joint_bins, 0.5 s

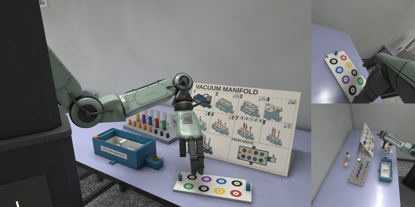R joints 89 22 78 -38 -112 101, -37 -505 88, -2 1 -100, -93 36 2, 115, tips 20 -13 147, 30 125 149, 8 126 150, -13 48 80. Torso joints 738. Base. Camera -722 -107 545, 88 -35 -31, -39 -92 -6

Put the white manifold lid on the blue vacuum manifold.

149 175 37 147 137 193 255 128 128 128 128 128 128 128 128 128 128 128 128 128 128 128 128
